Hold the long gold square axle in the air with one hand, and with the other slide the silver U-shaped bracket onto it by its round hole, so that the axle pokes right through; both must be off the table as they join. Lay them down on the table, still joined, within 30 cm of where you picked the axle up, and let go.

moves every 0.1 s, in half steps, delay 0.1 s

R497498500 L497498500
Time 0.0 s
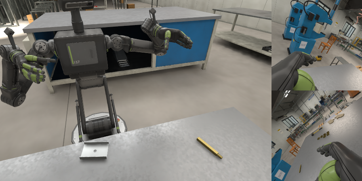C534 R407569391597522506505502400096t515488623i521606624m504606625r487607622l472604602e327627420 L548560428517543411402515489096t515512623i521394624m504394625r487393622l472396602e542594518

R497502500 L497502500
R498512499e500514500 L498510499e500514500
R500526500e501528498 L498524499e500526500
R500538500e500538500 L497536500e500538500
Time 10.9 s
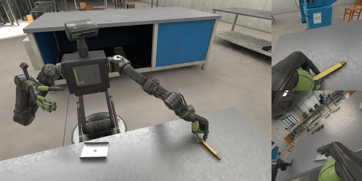C534 R407607391597522506505503400096t515488623i521606624m504606625r487607622l472604602e327664420 L570644358514585449404500473002t517466625i516443625m506456568r490460560l479460554e521629447

L495490512500522500500
L490488518500536500500t500485495i502514495m500500497l500499498
L487492521500544500500t500490497i502509497m500500497r500499499
L487494521500548500500t500489497i502510497l500499499
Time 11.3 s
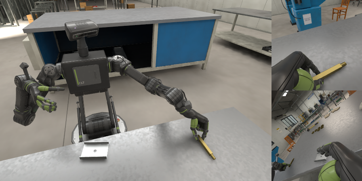C534 R407607391597522506505503400096t515488623i521606624m504606625r487607622l472604602e327664420 L569643361503585447400500494002t516466624i516442626m507456565r490459557l478459552e526633453

L487496521500550500500t501487496i502513495m500499498r499499499
L486494520499552502500t501485495i502515494r499499499
L486496520499552502500t502484494i503517493r499498499
L486496520499550502500t502482494i503518493
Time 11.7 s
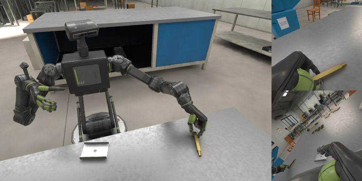C534 R407607391597522506505503400096t515488623i521606624m504606625r487607622l472604602e327664420 L565643365483585450405500531003t515466624i516442625m507455562r490458556l478458551e532636463

L486496520500550500500t503480493i504520492r500499500
L487496518500550500500
L487496518499550502500t502480493
L484496518499550502500t503481493i498521491
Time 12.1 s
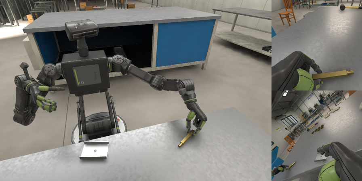C534 R407607391597522506505503400096t515488623i521606624m504606625r487607622l472604602e327664420 L562643369466585460423499564001t514465624i523443626m507455562r490457556l478458551e535636469

L484498518500546500500
L486500517500540500500t508482493i497521490
L488502511500530500500
L491504508500520500500t509481493i500520491
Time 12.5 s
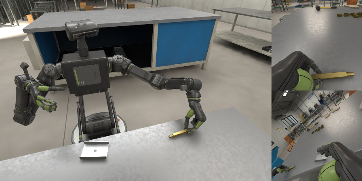C534 R407607391597522506505503400096t515488623i521606624m504606625r487607622l472604602e327664420 L559644373454585473448499585001t513465624i519443626m507455562r490457556l478458551e535634468

L493504505500512500500t504490497i500510496
Lt498499500i502500500
Lt497501500i503498501
Lt497503500i502497500
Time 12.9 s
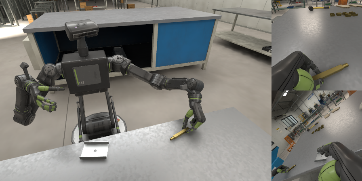C534 R407606391597522506505503400096t515488623i521606624m504606625r487607622l472604602e327664420 L558644374452585476455500589004t516466624i518440626m507455562r490457556l478458551e535634467

Lt497509499i500491499m500501503r500501502l500501501
Lt498511500i499491499m500501506r500500504l500500503
Lt499512500i497493499r500501504l501502504
Lt499509501i497499500m500500506r500503504l501502506
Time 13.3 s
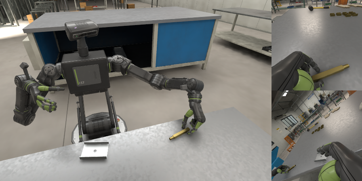C534 R407607391597522506505503400096t515488623i521606624m504606625r487607622l472604602e327664420 L558644374452585476455500589014t515472624i518432626m507456566r490457559l478459553e535634467

L497494500500498497500t499507501m500500506r500503504
L496482499502498494500t499501501m500501506r500501506l500501504
L488468492508494488500t501490499i500506499m500500503r500500503e503478497
L476458485512486476500t502481496i501513496m500500498r500499499l501499498e502474489
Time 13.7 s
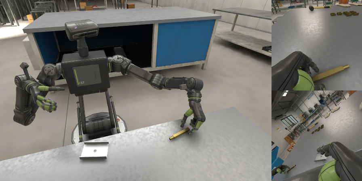C534 R408607391597522506505503400096t515488623i521606624m504606625r487607622l472604602e327664420 L557642374455586477453499588020t514479625i516432626m507457573r490460565l478461559e535633467

L470462480516482469500t500498500i499500500m500500501r500500501l501500501
L464474477519482466500t500504501i499495501
L469482478518484470500l500500502
L477488483513488479500
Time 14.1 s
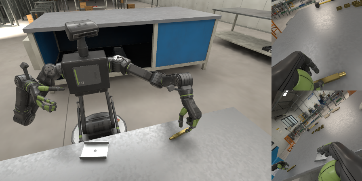C534 R407607391597522506505503400096t515488623i521606624m504606625r487607622l472604602e327664420 L553637370476595483443500582010t515471624i515435625m507457574r490460565l479461559e534628463

L488492492508492488500t500501500
L494496500502496494500
L499496502
hold
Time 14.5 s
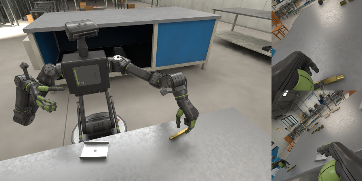C534 R407607391597522506505503400096t515488623i521606624m504606625r487607622l472604602e327664420 L550635368488598488438502578014t515474624i515433625m507457575r490460566l479461560e532626459

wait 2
Li500499500
Lt500504501i500494502m499500504
Lt499515502i500482502m499498519
Lt500526501i505471500m497472543
Lt500530499i505475499m499448545
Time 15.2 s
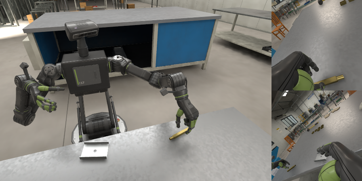C534 R407607391597522506505503400096t515488623i521606624m504606625r487607622l472604602e327664420 L550635368487598488438502578018t515476625i515429627m506457577r490460566l479461560e532626459

Li506480497m501442529
Lt500514497i505489498
Lm502482500
hold
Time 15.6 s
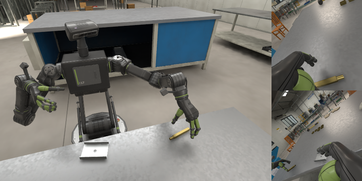C534 R407607391597522506505503400096t515488623i521606624m504606625r487607622l472604602e327664420 L550636368487598488438502579095t515508624i522396625m506399626r490460566l479461560e532626459

hold
Rr500499500
Ri501500500m501500500r500480501l501492504
Ri502500500m502500500r501448487l503463506
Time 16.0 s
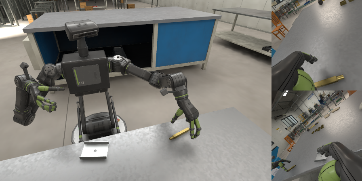C534 R407607391597522506505503400096t515488623i521606624m504606625r487606622l472604602e327664420 L550636368487598488438502578096t515512623i523396625m506393626r490460566l479461560e532626459

Rr502437457l507439486
Ri502500500r502457447l506446460
Rr502485460l505472455
Rr501499486l501496473
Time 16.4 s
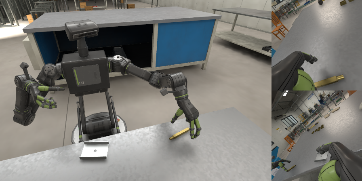C534 R407607391597522506505503400096t515488623i523605624m506606625r489540576l479539580e327664420 L550636368487598488438502578096t515512623i523396625m506393626r490460566l479461560e532626459

Rr500500498l500500491
R500498500t500504501i500496501m500495500r500500497l500501495 Lt500490502i500506501m500506500
R508502494499500507500t500510503i500492503m500495501 L499498502500502500500t500484502i500512501m500512500
R518504482498500514500t500504501i500497501m500496500 Lt500485501i500510500
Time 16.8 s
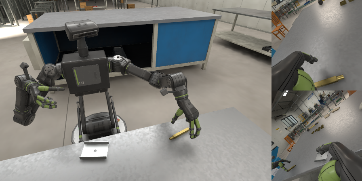C534 R408607390597523506505503400096t515490624i524603625m506604625r490540568l479539561e327664420 L550636368487598488438502579093t515507624i523401626m506397626r490460566l479461560e532626459

R534508466499502526500 L499498502500504500500t500490500m500511500
R549514452498502536500 L497498503500504500500t500492500i500506499m500511500
R562518440496502544500e549430434 L500498503500506500500t500489500i500510500m500512500
R570520434495502551500e566424433 L500498503500506500500t500490500i500511500m500512500
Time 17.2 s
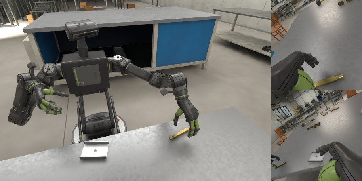C534 R416611381590544505504503400093t515493624i524601626m506601625r490540566l479539560e330655411 L550636368487598488441502580066t515492625i523411626m506412626r490460566l479461560e532626459

R573520433496504554500e575420438 L499496504500506500500t500492500i500510500m500512500
R573520433496504554500e581420448 L497498503500508500500t500492500i500511500m500512500
R576520430496502554500e590422459 L497496503500510500500t500492500i500507500m500506500
R576522430496502554500e597424470 L497496503500508500500t500497500i500506500m500505500
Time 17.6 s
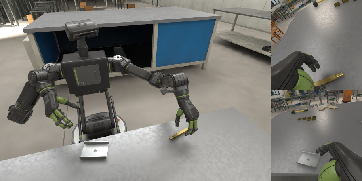C534 R432617366565576502502501400094t515493624i524601626m506601625r490540566l479539560e346638398 L550636368486598489445502584040t515481625i523425626m506427626r490460566l479461560e532626460

R577530432495504551500 L497498503500508500500t500499499
R576536436495504549500 L497498503500506500500t501494498i500505499m500505499r500500499l500500499
R561548450496502539500e571452500 L497498503500506500500t500498500i500501500m500501500r500499500l501500500
R543558468498502524500e537470503 Lr500500501
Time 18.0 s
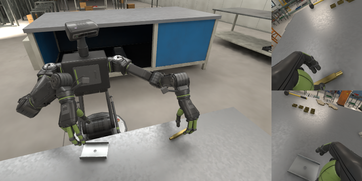C534 R447625351532595499500499400094t515493624i524601626m506601625r490540566l479539560e367622393 L550636368486598490450502587030t515476624i523430625m506431625r490460566l478461559e532626460

R523550483e507484501 L496496502500504500500m500498500r500500501
R508536494499500502500 Lt500501500
R500518500
R500504503
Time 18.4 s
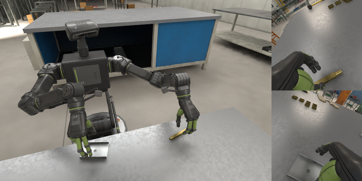C534 R451636348524597499500499400094t515493624i524601626m506601625r490540566l479539560e371618393 L550636369485598490452501588032t515477625i523429626m506430625r490460566l479461560e532626460

hold
hold
R499498502500500500500
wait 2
L496496499
hold
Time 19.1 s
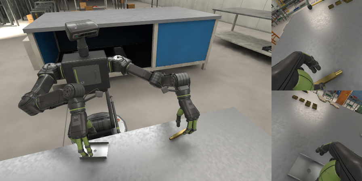C534 R451636348524597498500498400094t515493624i524601626m506601625r490540566l479539560e371618393 L550636369485598490452501588033t515477625i523429626m506429625r490460566l479461560e532626460

hold
hold
R499500502 L500500503
R500506500500498500500 L500506503
R500512500 L499514502
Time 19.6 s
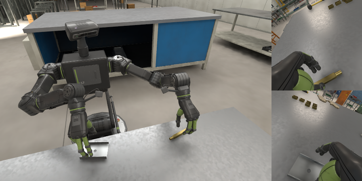C534 R451636348524597498500498400094t515493624i524601626m506601625r490540566l479539560e371619393 L549636368485598490452501588033t515477625i523429626m506429625r490460566l479461560e532626460

R500518500 L499522502497500500500
R500516500 L499524502
R499512502 L499524502
R499508502 L499518502
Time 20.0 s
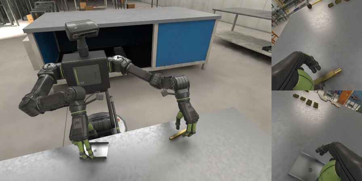C534 R452640347524597499501498400094t515493624i524601626m506601625r490540566l479539560e371620394 L550641368485598489452502588033t515477625i523429626m506429625r490460566l479461560e533629462

R497504500 L499512502
L499508502
R499500502 L499506502
R499500502
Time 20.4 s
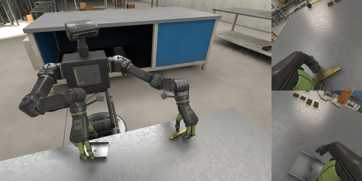C534 R452641347524597499501498400094t515493624i524601626m506601625r490540566l479539560e370621394 L550644368485598489452503588032t515477624i523429626m506430625r490460566l479461560e533631462

R499500502 Lm500500501
R497500500
hold
R499500502
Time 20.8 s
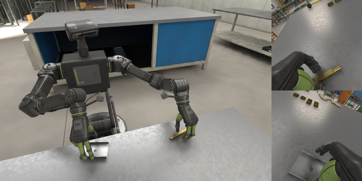C534 R452641347524597499501498400094t515493624i524601626m506601625r490540566l479539560e370621394 L550644368485598489452503588032t515477624i523429626m506430625r490460566l479461560e533631462

R499500502 L497504503
R499500502
Lm500499501
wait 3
R497500500
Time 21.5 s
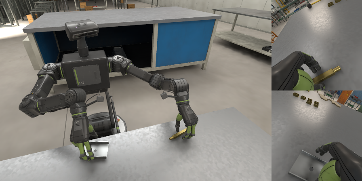C534 R452642348524597499501498400094t515493624i524601626m506601625r490540566l479539560e370622394 L550644368485598489452503588033t515477624i523429626m506430625r490460566l479461560e533631463

hold
R499500502
R499500502
hold
R499500502
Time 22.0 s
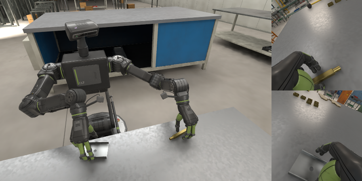C534 R452642348524597499501498400094t515493624i524601626m506601625r490540566l479539560e370622394 L550644368485598489452503588033t515477624i523429626m506430625r490460566l479461560e533631463

Lm499499502
hold
hold
hold
hold
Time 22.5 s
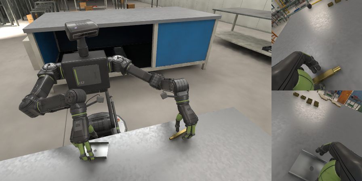C534 R452643348524597499501498400094t515493624i524601626m506601625r490540566l479539560e370622394 L550644368485598488452503588032t515477624i523429626m506430626r490460566l479461560e533631463

R498500499
Lm500498501
R499500502 Lm500498500
R499500502
hold
R497500500 Lm500498501
